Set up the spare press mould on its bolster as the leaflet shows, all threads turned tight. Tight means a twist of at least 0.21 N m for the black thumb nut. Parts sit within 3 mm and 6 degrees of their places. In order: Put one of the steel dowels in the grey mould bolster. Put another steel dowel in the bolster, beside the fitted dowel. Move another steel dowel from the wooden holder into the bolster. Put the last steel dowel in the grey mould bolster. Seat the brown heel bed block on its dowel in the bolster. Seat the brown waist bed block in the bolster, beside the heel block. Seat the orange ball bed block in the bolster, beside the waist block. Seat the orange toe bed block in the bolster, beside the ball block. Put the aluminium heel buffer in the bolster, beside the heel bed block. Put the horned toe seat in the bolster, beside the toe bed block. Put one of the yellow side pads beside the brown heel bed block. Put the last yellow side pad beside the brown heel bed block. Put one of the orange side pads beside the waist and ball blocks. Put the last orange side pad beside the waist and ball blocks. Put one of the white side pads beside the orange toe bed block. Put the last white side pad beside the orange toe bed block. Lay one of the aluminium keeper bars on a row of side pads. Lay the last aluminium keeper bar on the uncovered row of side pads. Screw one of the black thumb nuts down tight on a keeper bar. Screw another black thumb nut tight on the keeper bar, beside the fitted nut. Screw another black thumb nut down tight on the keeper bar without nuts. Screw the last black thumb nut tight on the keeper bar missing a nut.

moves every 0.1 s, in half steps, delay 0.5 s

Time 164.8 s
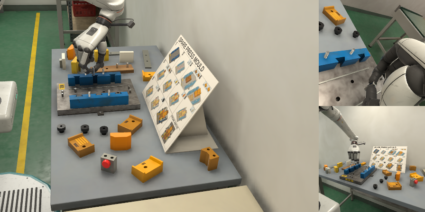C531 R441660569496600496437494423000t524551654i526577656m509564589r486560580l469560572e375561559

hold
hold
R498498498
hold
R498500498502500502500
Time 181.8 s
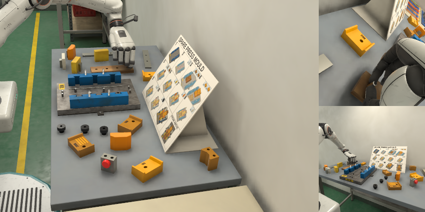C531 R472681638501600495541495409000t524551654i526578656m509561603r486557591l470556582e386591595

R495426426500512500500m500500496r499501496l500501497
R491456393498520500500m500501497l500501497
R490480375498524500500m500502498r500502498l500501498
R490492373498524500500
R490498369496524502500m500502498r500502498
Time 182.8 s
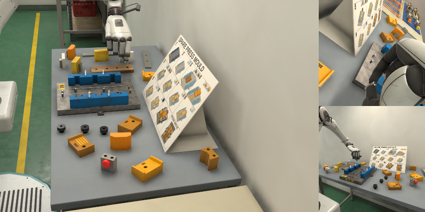C531 R470661610502600496525495403000t524552654i526577656m509563590r486560580l469559573e381572577

R493564451496508500500
R495552482
R498528496498502500500
hold
hold
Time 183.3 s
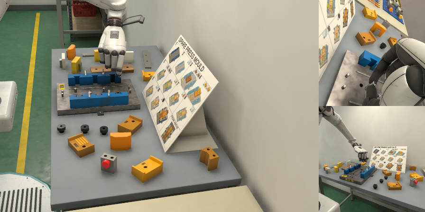C531 R467664577500600494503494400000t524552654i526577656m509564589r486561579l469559572e379565564

R498500496
hold
R498500496
R498500498
R498506498
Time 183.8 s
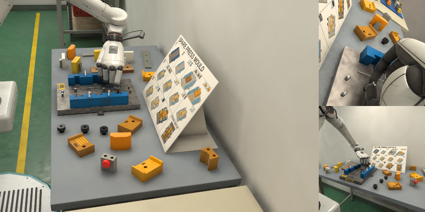C531 R467675571500600492499492400000t524552654i526577656m509564589r486561579l469559572e382567564

R498510498
hold
hold
hold
hold
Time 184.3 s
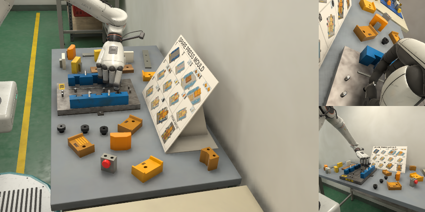C531 R467676570500600492499492400000t524552654i526577656m509564589r486561579l469559572e383567564

R498508498
R498516498
R498512498
hold
hold
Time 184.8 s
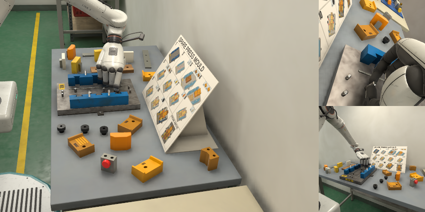C531 R467677570499600492499492400000t524552654i526577656m509564589r486561579l469559572e383567564

hold
Rt502505499i501495498
Rt500502499i500498499
Rt500499500i500501500
Rt500499500
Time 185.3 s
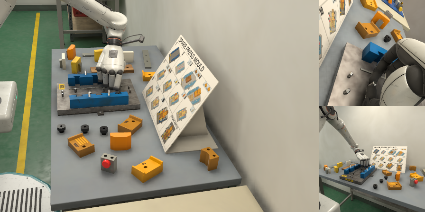C531 R467680570500600492499492400000t524552654i526577656m509564589r486561579l469559572e384568565

Rt500498500i500502500
Rt500498499i500502499
Rt500494500i499507499m500499503r500499502l500499502
Rt500496500i499507500m500499508r500496504l500499504
Rt500499501m500499508r500498508l500498504
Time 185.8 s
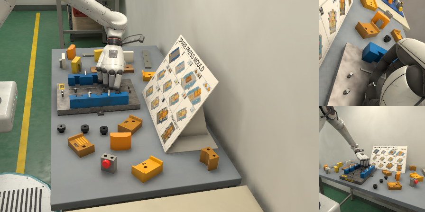C531 R467680570500600492499492400000t524550654i526579657m509564589r486561579l469559572e384568565

Rm499500509r500499506l501498508
R500496500m499499507r500500504l501498506
R500482500m500498505r500500503l500501504
R498462498m500500503r500500503l501500502
R498440498m500501503r500500503l501500502
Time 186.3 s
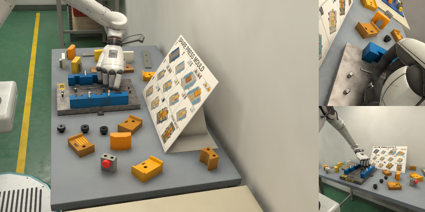C531 R467680570500600492499492400008t524545654i525586656m509563595r486558583l469558575e384568565

R500428498m500501502r500500503
R500436498r500500503l500499501
R498454498
R498476498
hold
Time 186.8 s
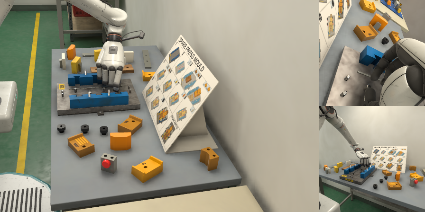C531 R467672570500600492499492400007t524546655i525588657m509562604r486558591l470556583e381566563

hold
hold
hold
Rt500498502i499502503
Rt500489512i497514514
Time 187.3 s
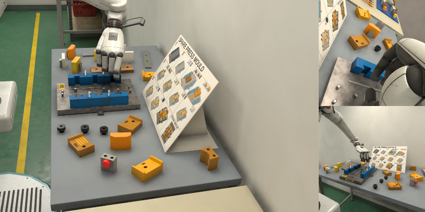C531 R467662570500600493499493400007t524546655i525588657m509562605r486557594l469555584e378563561

Rt500471521i496536521
Rt501454518i496549514
Rt500456507i500539503
Rt497470499
Ri501507498
hold
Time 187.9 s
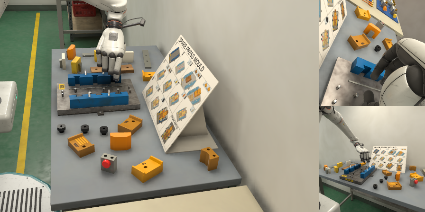C531 R467662570499600492499492400032t524532669i521608674m509562605r486557594l469555584e378563562

hold
hold
R505484480500504500500t500509501i500488502
R513470457502510500500t500515501i500482502
R523476423504520498500t500515501i500484501
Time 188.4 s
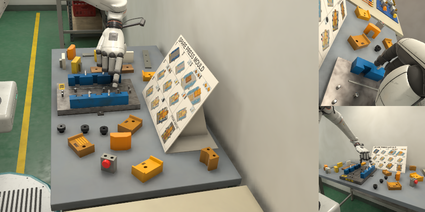C531 R467662570499600492499492400098t521485675i521647676m509562605r486557594l469555584e378563562

R533492394504528498500t500512500i500488500
R540500376504532500500t500506500i500494500
R540500376504532500500t500506500i500496500
R540500374502534498500i500497500l501500500
R536504380502532498500t500507500i500493500m500500497r500500497l501500498
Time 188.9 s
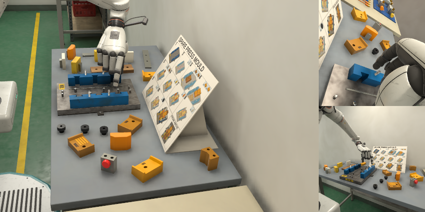C531 R469658564499600493494493400079t521497677i521632678m509562605r486557594l469555584e379563560

R531528394500526498500t500501500i500499500m500499500r500499500l501500500
R525552415500522498500t499500500i500503500m500500501r500500501l500500501
R515560453500514498500t500499500i500504500
R505550482
R498528498
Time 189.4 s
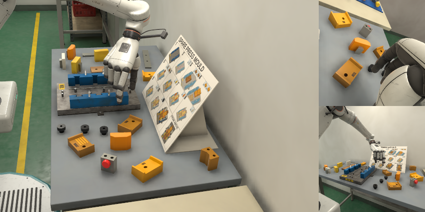C531 R480658532498600498463498407063t521508677i521622678m509562605r486557594l470555584e389567549

hold
hold
hold
hold
R498498502
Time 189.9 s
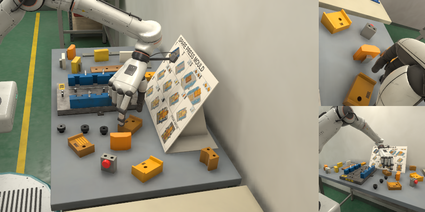C531 R485671516498600500451499413062t521510677i521623678m509562605r486557594l470555585e400576542

hold
hold
hold
R496512498
R496526496
R496534496
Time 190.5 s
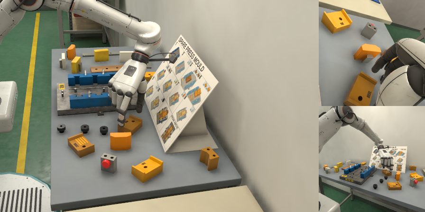C531 R485671516499600499451499413062t521510677i521623678m509562605r486557594l470555585e400576542

R498528498
R498516500
hold
hold
Rt500503500i500497500
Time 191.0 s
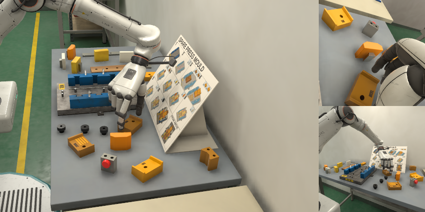C531 R485675516499600499451499413062t521510677i521623678m509562605r486557594l470555585e400576542

Rt500505500i500495500
Rt500505500i500494500
Rt500504500i500495500
Rt500504500i500495500
Rt500504500i500495500
Rt500505500i500494500r500500499l500500499
Rt501517499i502483499m500500496r500500496l501501497
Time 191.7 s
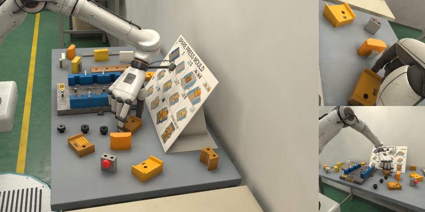C531 R485678516499600499451499413058t521512677i521621678m509562605r486557594l470555585e401577542

Rt502529496i503472496m500499495l501501496
Rt502532495i503469495m500500495r500500496l501501496
R498494500t502534494i503467494m500500495r500500496l501501496
R498476500t502533495m500500496r500500496
R498450500m500500496r499501496l500501497
R498418500m500500496r499501496l500500497
R492396503500498500500m500500496r500501496l500501497
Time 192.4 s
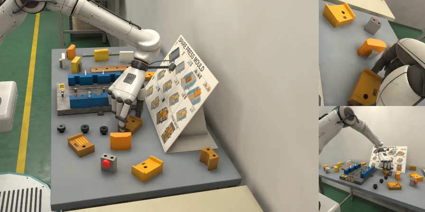C531 R485678516499600499451499413050t522517677i522614678m509562602r486557591l470556582e401577542

R471394522500490500500m500500496r500501496l500501497
R445406543500480500500
R420440563498472502500m500501497r499502498l500501498
R403474576498464502500
R397494582500462502500
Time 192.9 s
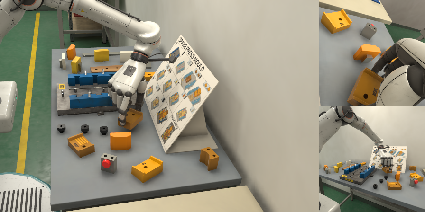C531 R485668516499600499451499413049t522518677i522614678m509562595r486558584l470558576e398574542

R397496580500464502500
R397498580500464502500
R399498578502464502500
R399498578502464504500
R399504576502464504500
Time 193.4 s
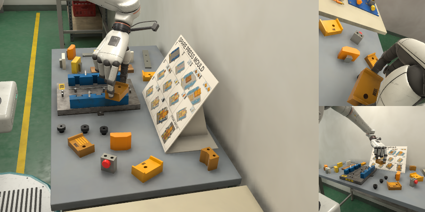C531 R465649531500600499475499403050t522518677i522614678m509563589r486560580l469560572e369556546

R414532567502468502500
R437558548502476502500
R462564528
R487550509504496504500
R498528502
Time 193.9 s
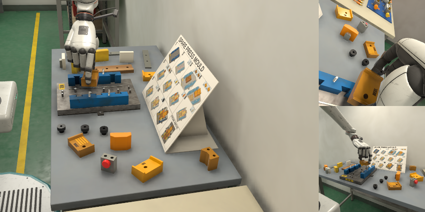C531 R441649551501600498506498400050t522518677i522614678m509563589r485560580l469560572e346550543

hold
R500498498
hold
hold
hold
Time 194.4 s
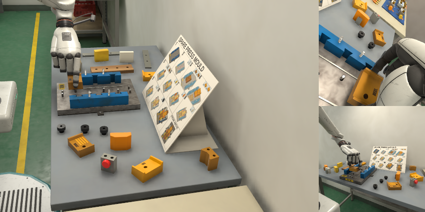C531 R426663562500600498525498403050t522518677i522614678m509563589r485560580l469560572e340550541

hold
R500498498
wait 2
R500514498
R500528498
R498528498
R498518500
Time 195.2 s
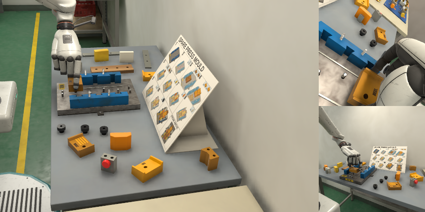C531 R426663562499600499525499403050t522518677i522614678m509563589r485560580l469560572e340550541

R498518500
R500522498
R500514498
hold
hold
